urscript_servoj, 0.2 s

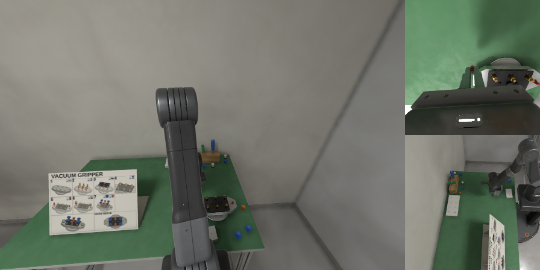R joints -8 36 109 0 35 3, 444 -10 944, 0 0 -100, 9 -100 0, 7. Torso joints 533. Base. Camera -78 -7 1601, 87 -7 -49, -8 -100 0
servoj([-0.1433, 0.6248, 1.9036, 0.0065, 0.6109, 0.0459])
rq_move(238)
set_torso([0.533])
set_base([0.000, 0.000, 0.0000])

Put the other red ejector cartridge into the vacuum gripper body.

servoj([-0.1148, 0.5824, 2.0257, 0.0042, 0.5363, 0.0197])
rq_move(255)
set_base([0.000, 0.000, 0.0003])
